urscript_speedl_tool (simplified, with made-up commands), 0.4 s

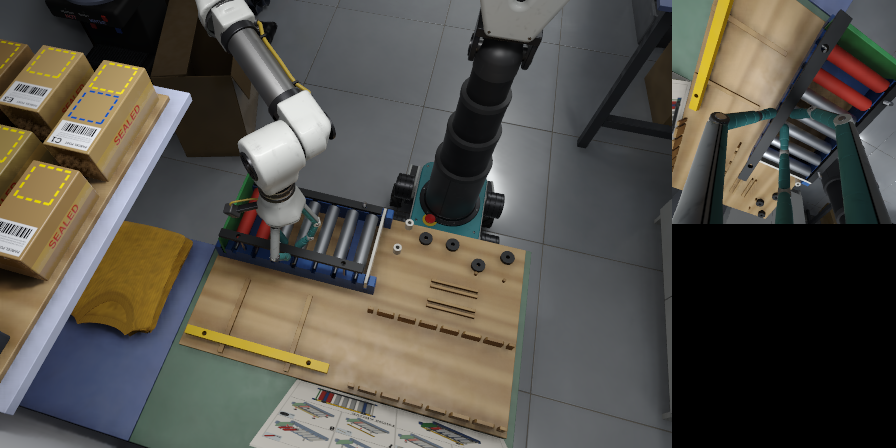R -104 858 434, 1 100 -1, 28 1 96, 21, tips 0 -19 199, 14 9 199, -13 8 199. Base. Camera 1765, -1 87 49, 100 2 0

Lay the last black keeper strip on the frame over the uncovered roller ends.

speedl(in_tool([0.001, 0.008, 0.005, 0.00, 0.00, 0.00]), a=5)
rq_move(247)
set_thumb([0.000, 0.000, 0.000])
set_index([0.000, 0.000, 0.000])
set_middle([0.000, 0.000, 0.000])
set_base([0.000, 0.000, 0.000])
